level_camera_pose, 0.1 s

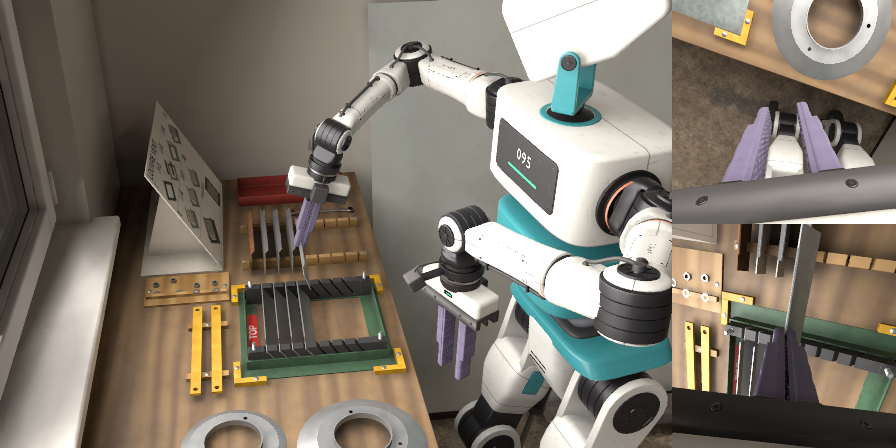R -86 1003 1583, -29 96 -3, 95 29 12, 1. L 185 917 1067, 0 100 0, -57 0 82, 31. Base. Camera 1135, 0 52 85, 100 1 0
R479751646471596497595529512001 L546729517500600500443500582031 B500500500

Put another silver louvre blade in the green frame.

R478751630483598498598517512000 L546729517500600501443500582031
